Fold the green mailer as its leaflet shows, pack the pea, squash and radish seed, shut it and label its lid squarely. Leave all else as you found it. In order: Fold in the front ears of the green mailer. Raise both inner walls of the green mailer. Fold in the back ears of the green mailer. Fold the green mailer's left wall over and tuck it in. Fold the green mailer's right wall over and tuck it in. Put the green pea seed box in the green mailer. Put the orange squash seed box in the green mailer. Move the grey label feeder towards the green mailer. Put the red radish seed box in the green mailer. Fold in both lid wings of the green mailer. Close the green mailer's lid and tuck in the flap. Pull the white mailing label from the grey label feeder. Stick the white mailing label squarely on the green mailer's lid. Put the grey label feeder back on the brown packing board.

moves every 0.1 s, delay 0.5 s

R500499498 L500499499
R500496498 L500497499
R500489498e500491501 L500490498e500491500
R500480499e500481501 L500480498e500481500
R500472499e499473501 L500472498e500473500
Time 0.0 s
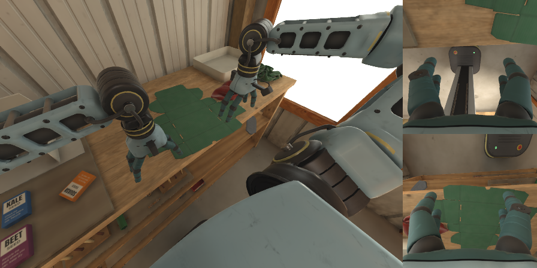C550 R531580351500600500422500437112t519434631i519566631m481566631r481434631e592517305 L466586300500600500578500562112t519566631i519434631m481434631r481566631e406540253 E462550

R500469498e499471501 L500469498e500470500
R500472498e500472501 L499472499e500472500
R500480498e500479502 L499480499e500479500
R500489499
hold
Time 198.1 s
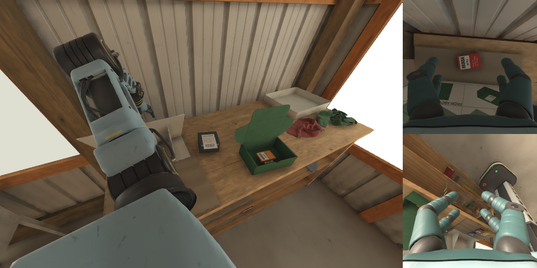C541 R610589244486597521455513411040t518472631i519528631m481528631r481472631e597547160 L410611415481591536588500547109t519562631i519437631m481437631r481562631e438519333 E560542

L495531506500498500500t500495501i500507502m500507502r500492502
L493546509499497500500t500499500i500501500m500501500r500499500
L492551510499496499500
L492551510499496499500r500503499
L493546508500496500500
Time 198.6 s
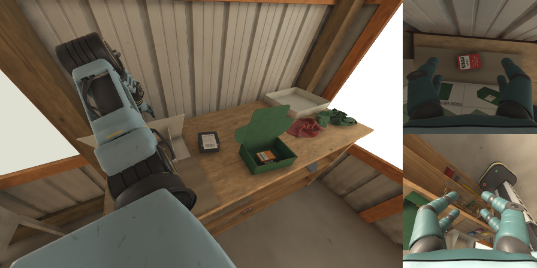C541 R610589244486597521455513412040t518472631i519528631m481528631r481472631e597547160 L410613415481591536588500548107t519562631i519438631m481438631r481561631e438520334 E560542

L495535505t500501500
L497523503
L498512501501499500500
L499505500
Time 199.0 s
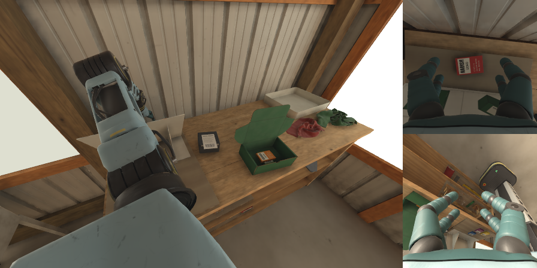C541 R610589244486597521455513411040t518472631i519528631m481528631r481472631e597547160 L408626418480592533586500551105t519561631i519439632m481439631r481560631e437532339 E560542

hold
L500500499500500500500
hold
hold
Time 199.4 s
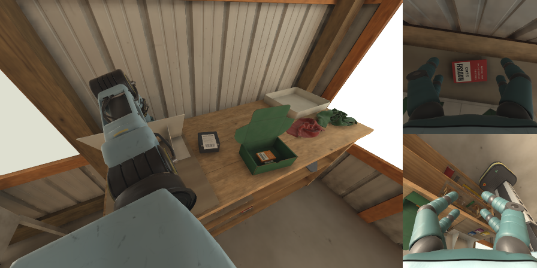C541 R610589244486597521455513412040t518472631i519528631m481528631r481472631e597547160 L406636420479592533585500553107t519562631i519439631m481439631r481561631e438540342 E560542

L499509500500499500500
L498519501
L498529502500498500500
L498531502t500495500i500505500m500505500r500494500
L499524501t500488500i500511500m500511500r500488500
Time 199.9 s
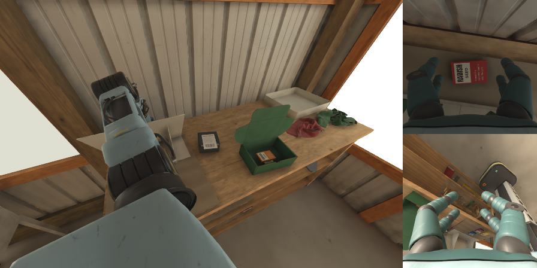C541 R610589244486597521455513411040t518472631i519528631m481528631r481472631e597547160 L407636420479592533585500553107t519562631i519439631m481439631r481561631e438541342 E560542

L499513500t500489500i500511500m500511500r500489500
Lt500499500i500502500m500503500r500497500
Lt500497501i500507501m500507501r500493501
Lt500493501i500512501m500513501r500487501
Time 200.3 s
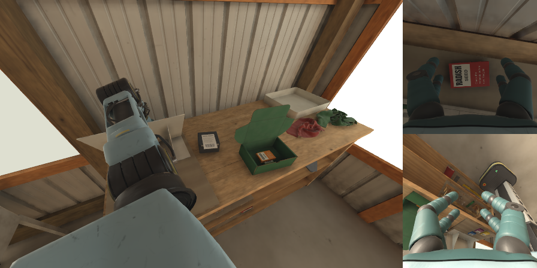C541 R610589244486597521455513412040t518472631i519528631m481528631r481472631e597547160 L406643421479592532584500554104t519561631i519440631m481440631r481560631e438548344 E560542

Lt500491501i500515501m500516501r500484501
Lt500492500i500513500m500517501r500483501
hold
Lt500505499i500490499m500503500r500498500
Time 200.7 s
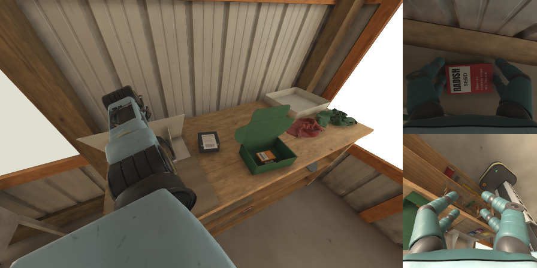C541 R610589244486597521455513412040t518472631i519528631m481528631r481472631e597547160 L406647421479592532584500555084t519551632i519450632m481448631r481551631e438551344 E560542

hold
Li500489499m500504500
L500500499t500502499i500495499m500505499r500497499
Lm500506499r500496499
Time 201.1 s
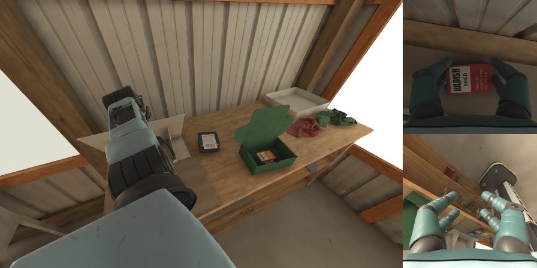C541 R610589244486597521455513412040t518472631i519528631m481528631r481472631e597547160 L406647421479592532584500555062t519542632i519464632m481449632r481550632e438552344 E560542

Lm500506500r500495500
Lm500507501
L500496498r500494501
L501482496m500508501r500493501
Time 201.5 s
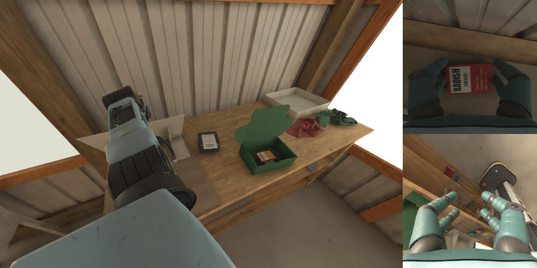C541 R610589244486597521455513411040t518472631i519528631m481528631r481472631e597547160 L406647421479592532584500555080t519548631i519452631m481449630r481551630e438552344 E560542

L502463494
L504442491m500508501r500492501
L506430488m500509501
L507426487r500491501
L507430487m500509501
L505445490m500510501r500490502
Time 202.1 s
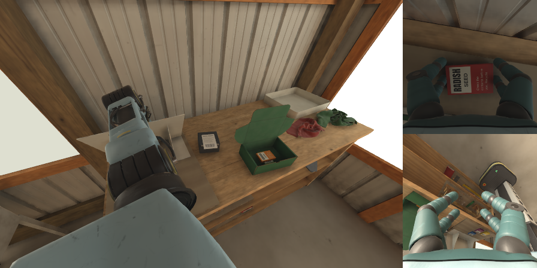C541 R610589244486597521455512411040t518472631i519528631m481528631r481472631e597547160 L406643420479592533584500555081t519549631i519452631m481449630r481551630e438547343 E560542

L503462493
L502479496r500489501
Lm500511501r500488501
hold
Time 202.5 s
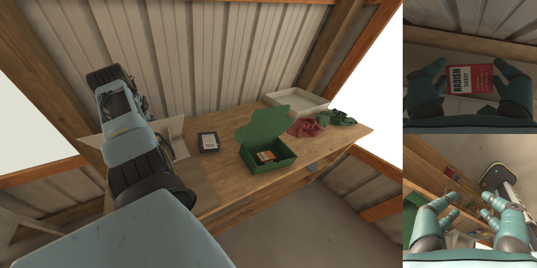C541 R610589244486597521455513411040t518472631i519528631m481528631r481472631e597547160 L408623418478592533584500555081t519549631i519452631m481449630r481551630e439529339 E560542

Lr500488501
Lm500512501
Lr500487501
Lm500513502
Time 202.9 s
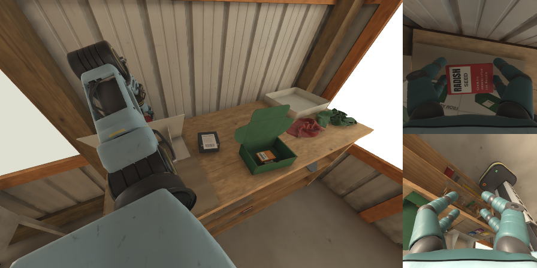C541 R610589244486597521455513411040t518472631i519528631m481528631r481472631e597547160 L409614416478592533584500555081t519549631i519452631m481449631r481551631e439522336 E560542

Lr500486501e494502497
Lm500514502e486505494
Lm500514501e478509490
Lm500515500r500486500e474513488
Le473516487
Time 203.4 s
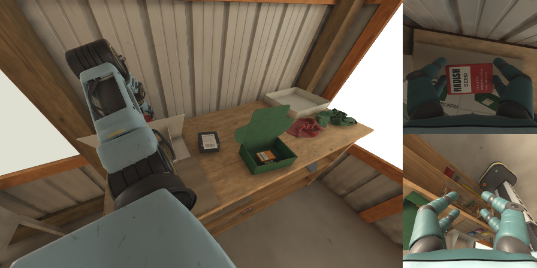C541 R610589244486597521455513411040t518472631i519528631m481528631r481472631e597547160 L409613416479592533584500555081t519549631i519452631m481449631r481550631e439522336 E560542

Lm500515500r500485500e473519487
Lm500516500e473522487
Le474525487
Lr500484500e475528487
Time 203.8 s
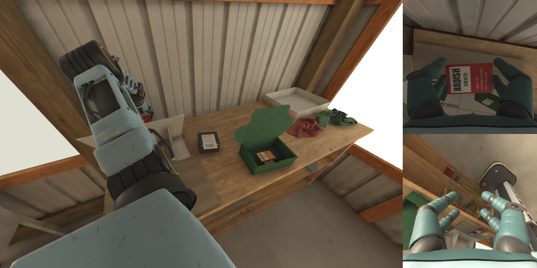C541 R610589244486597521455513411040t518472631i519528631m481528631r481472631e597547160 L409613416479592532584500554081t519549631i519452631m481449632r481550631e434524333 E560542

L499499499500499500500m500516500e477532488
Lm500517500e479535489
Lr500483500e482536489
Le486534491
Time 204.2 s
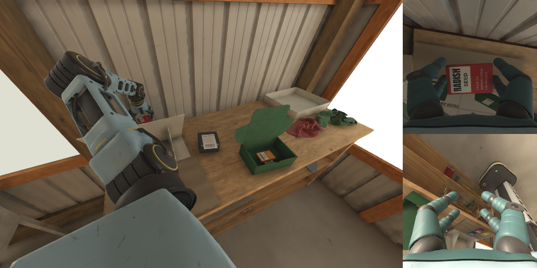C541 R610589244486597521455513411040t518472631i519528631m481528631r481472631e597547160 L409613416479592532584500554081t519549631i519452631m481450631r481550631e426530329 E560542

Lm500518500
Le495516496
Lr500482500
L500499498m500519500
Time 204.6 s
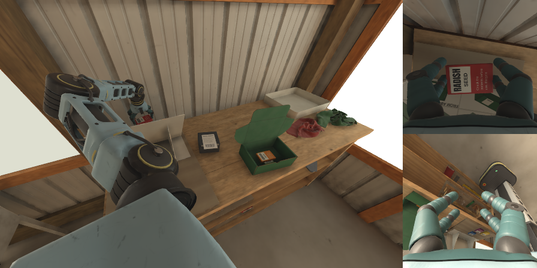C541 R610589244486597521455513411040t518472631i519528631m481528631r481472631e597547160 L409613416479592532584500555081t519549631i519452631m481450631r481550631e419540325 E560542

hold
Lr500481501
Lr500481500
L511498500500502500500m500520499r500480500
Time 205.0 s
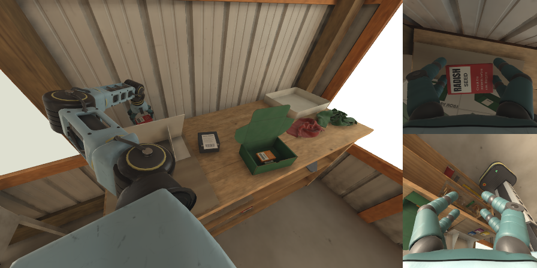C541 R610589244486597521455513411040t518472631i519528631m481528631r481472631e597547160 L409613416478592532583500555081t519549631i519452631m481450631r481550631e417546324 E560542

L533496504500505500500
L555494508500508500500
L570493510500510500500e512502515
L577493511500511500500m500521500r500479500
L579492511501511499500
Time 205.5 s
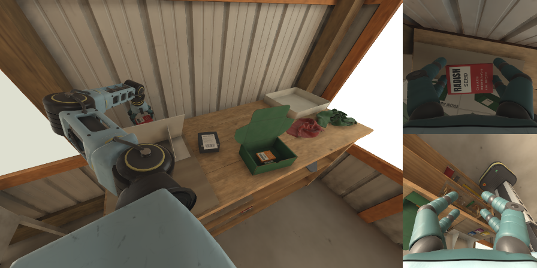C541 R610589244486597521455513411040t518472631i519528631m481528631r481472631e597547160 L410613416478592532584500555081t519549631i519452631m481450631r481550631e417547324 E560542

L579491509501511499500
L579491506501511499500r500478500
L579490503500512500500
L579489500500511500500m500522500
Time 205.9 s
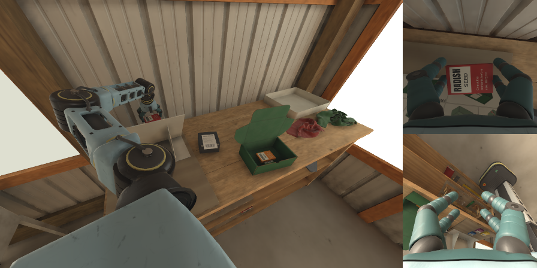C541 R610589244486597521455512411040t518472631i519528631m481528631r481472631e597547160 L431612420482592534589501546081t519549631i519452631m481450631r481550631e420546328 E560542

L579487497500511500500
L579487495500511499500r500477500
L579486491500511499500
L578486487500511499500m500523500
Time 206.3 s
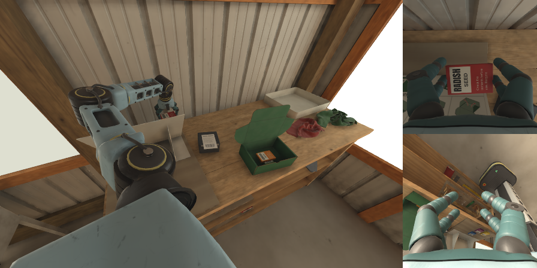C541 R610589244486597521455513411040t518472631i519528631m481528631r481472631e597547160 L452609423486592536593500537081t519549631i519452631m481450631r481550631e426547334 E560542

L574486478500511499500r500477500
L567487465500511500500r500476500
L558489451499511500500m500524500
L546490439499510500500
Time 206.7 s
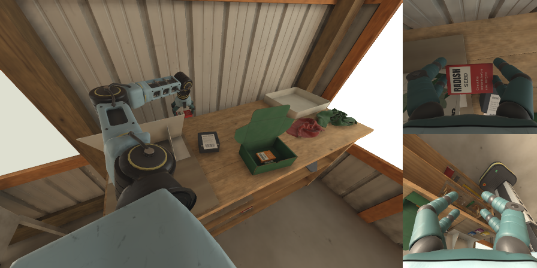C541 R610589244486597521455513411040t518472631i519528631m481528631r481472631e597547160 L479605422490592538597500524081t519549631i519452631m481450631r481550631e434550341 E560542

L538492430498510499500
L531492426498509499500
L529493424497509499500m500525500r500476499
L527493423497509500500r500475499
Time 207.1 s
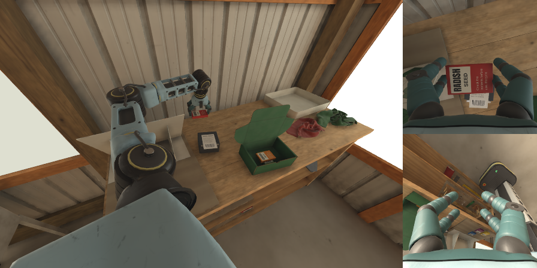C541 R610589244486597521455512411040t518472631i519528631m481528631r481472631e596547160 L498602414494592538599500514081t519549631i519452631m481450631r481550631e440552345 E560542

L528494423497509500500
L529494423497510500500
L532494425497511500500m500526500
L537495428498513500500
